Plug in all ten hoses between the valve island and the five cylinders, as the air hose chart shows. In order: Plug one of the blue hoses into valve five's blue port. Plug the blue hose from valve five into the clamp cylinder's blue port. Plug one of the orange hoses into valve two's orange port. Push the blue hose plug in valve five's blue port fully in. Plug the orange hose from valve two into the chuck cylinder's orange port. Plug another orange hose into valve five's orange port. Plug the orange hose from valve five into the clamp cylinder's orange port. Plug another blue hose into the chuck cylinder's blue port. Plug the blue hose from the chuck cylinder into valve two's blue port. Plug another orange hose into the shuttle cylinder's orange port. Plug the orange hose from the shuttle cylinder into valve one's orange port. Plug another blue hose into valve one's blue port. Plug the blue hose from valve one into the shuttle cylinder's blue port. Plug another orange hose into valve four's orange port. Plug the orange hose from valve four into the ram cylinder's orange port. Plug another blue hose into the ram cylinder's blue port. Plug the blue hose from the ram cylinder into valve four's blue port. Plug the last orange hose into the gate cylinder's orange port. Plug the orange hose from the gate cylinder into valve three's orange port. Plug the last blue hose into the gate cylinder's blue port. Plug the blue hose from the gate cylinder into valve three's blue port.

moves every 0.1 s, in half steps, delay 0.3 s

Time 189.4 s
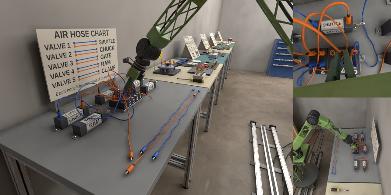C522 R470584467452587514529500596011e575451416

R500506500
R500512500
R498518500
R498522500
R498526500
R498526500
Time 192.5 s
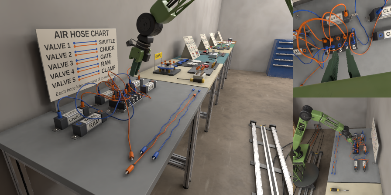C522 R482560456471595514543500590022e588439403

R507484406480524474500
R505494402480524476500
R501502402478522476500
R501508400476522476500
R497516402476522478500
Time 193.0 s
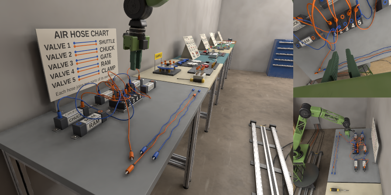C522 R487550431498600502563500578022e586438393

R497524404476522480500
R497530404474522480500
R497536406472522482500
R495540408472522482500
R495544412472522484500
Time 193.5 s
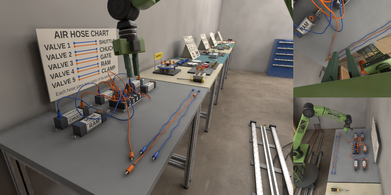C522 R487553406516597481578499563022e576443389

R497552416470524486500
R499556420470524486500
R499562424470522488500
R499570430470522490500
R501572438470524490500
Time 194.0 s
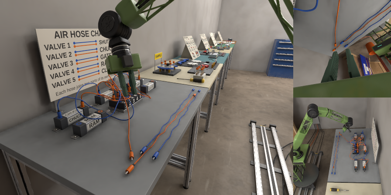C522 R486564383523586455589500546022e566450388

R501572448472522492500
R503562462476518494500
R502546476482514496500
R500528488488508498500
R498514494
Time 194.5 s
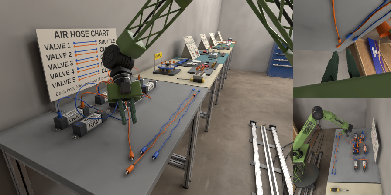C522 R487582367520570431596500528022e555459391

hold
hold
hold
R502504482492504500500
R507510464484508498500
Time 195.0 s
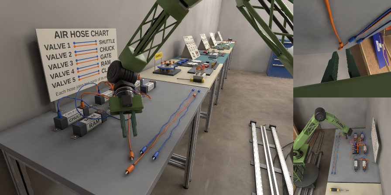C522 R487587365518565426597500523022e553462392

R507520456478510496500
R505524458478510496500
R504528468484506496500
R504524480490504500500
R502522490496502500500
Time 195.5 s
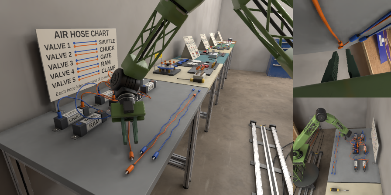C522 R488590357514555418598500517022e550464392

R500518498
R498510500
R500506500
hold
R500500500500500500478
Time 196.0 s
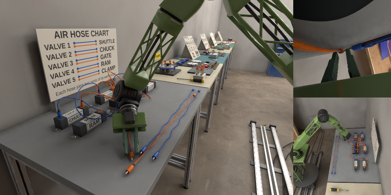C522 R489596354513550414599500515022e545470393

hold
hold
hold
hold
hold
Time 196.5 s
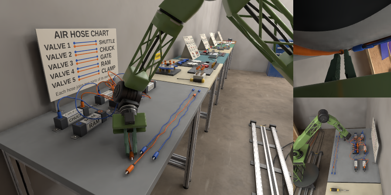C522 R489596354513550414599500515012e545470393

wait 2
R500480500504498500500
R500458502510496502500
R500434504522494504500
R500422506532492506500
R498414508536490506500
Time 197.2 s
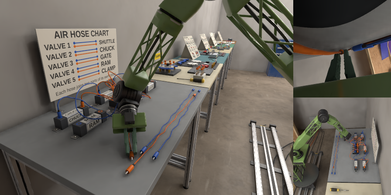C522 R489595354513550415599500515011e546469392

R494414514538490509500
R490418520538490509500
R488416526536490509500
R480422534536490511500
R473428544536490510500
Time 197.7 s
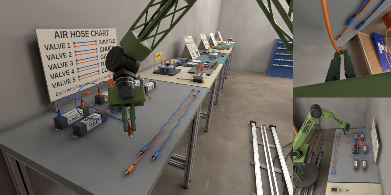C522 R488575356516572433597500523011e563452383

R467436554536492511500
R459450563536492512500
R455468571536490512500
R451482577536490512500
R449500579536490514500
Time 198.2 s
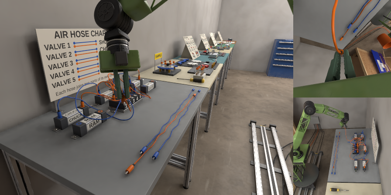C522 R482554366513591461595500531011e575442376

R449512579536490514500
R451526577536490516500
R451538575536490516500
R455546571536490516500
R457554567536490516500
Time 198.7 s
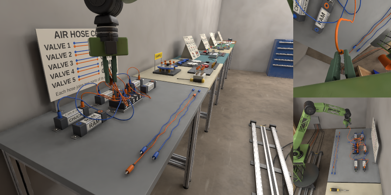C522 R468551388501600496591500541011e572444376

R459564561534490518500
R463568555534490518500
R471572548532490518500
R475572540530490518500
R484568528522492514500
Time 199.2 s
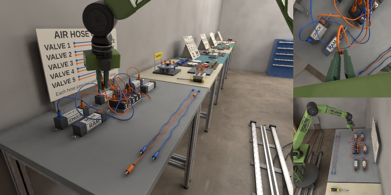C522 R457562405487596523588500548011e567447377

R488562516512496506500
R496546510
R498528506
hold
hold
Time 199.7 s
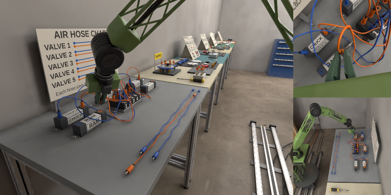C522 R451579414473587541584501554011e559453376

hold
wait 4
R500508498
R498514496
R498518496
R500516498
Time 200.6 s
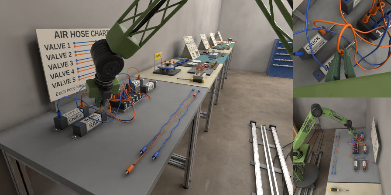C522 R451583414473587542584500554011e557455377

R500518500
R498524502
R498526502
R498526502
R498524502
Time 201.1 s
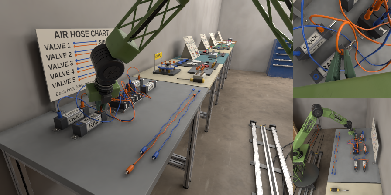C522 R451586414473586542584500554011e555457377

R498516500498500500500
R498510500
R500502500
R500500500
hold
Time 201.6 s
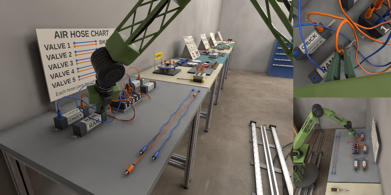C522 R451587414472586543584500554011e555457377

hold
hold
hold
hold
R500500500500500500510
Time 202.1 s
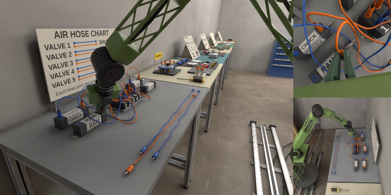C522 R451587414473587542584500554011e555457377

R500500500500500500508
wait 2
R500494498
R504484494
R510466486498500500500
R516444478496502498500
